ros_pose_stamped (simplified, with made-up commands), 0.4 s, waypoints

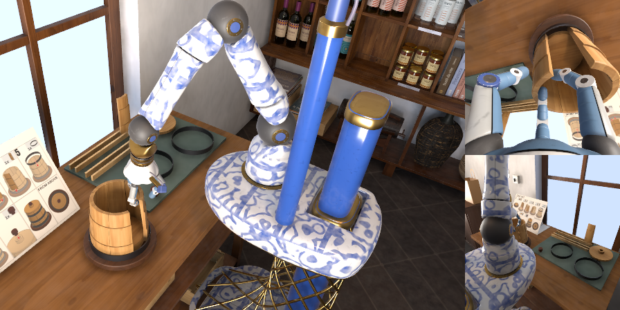R 335 267 187, 14 -7 -99, 73 69 5, 37, tips 0 -34 146, 20 12 146, -20 12 146. Base. Camera -247 978 1049, 32 -73 -61, -88 -47 10
pose: {position: {x: 0.3347, y: 0.2669, z: 0.1866}, orientation: {x: 0.396, y: 0.915, z: -0.005, w: 0.078}}
gripper: {position: 0.0374}
thumb: {thumb_x: 0.0000, thumb_y: -0.0337, thumb_z: 0.1458}
index: {index_x: 0.0200, index_y: 0.0118, index_z: 0.1461}
middle: {middle_x: -0.0199, middle_y: 0.0118, middle_z: 0.1464}
base: {forward: 0.0000, left: 0.0000, turn_left: 0.000}

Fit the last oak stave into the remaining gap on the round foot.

pose: {position: {x: 0.3489, y: 0.2527, z: 0.2295}, orientation: {x: 0.395, y: 0.915, z: -0.006, w: 0.078}}
gripper: {position: 0.0431}
thumb: {thumb_x: 0.0000, thumb_y: -0.0306, thumb_z: 0.1461}
index: {index_x: 0.0253, index_y: 0.0146, index_z: 0.1468}
middle: {middle_x: -0.0247, middle_y: 0.0143, middle_z: 0.1463}
base: {forward: -0.0001, left: 0.0000, turn_left: 0.000}
